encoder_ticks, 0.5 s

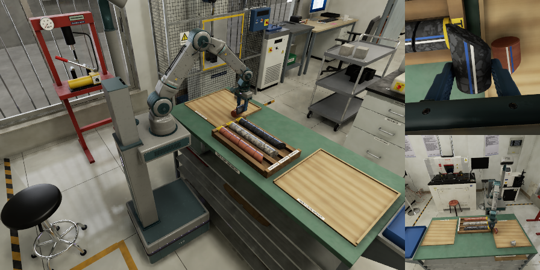R joints 5 33 -6 101 6 45 -18, 570 -88 113, 1 1 -100, -5 100 1, 49. Torso joints 559. Base. Camera -337 -1059 886, 42 68 -60, 84 -54 -1
2108,2429,1977,3201,2113,2562,1849,49,559,0,0,2048

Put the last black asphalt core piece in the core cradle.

2215,2496,1860,3092,2206,2627,2000,38,558,0,0,2048
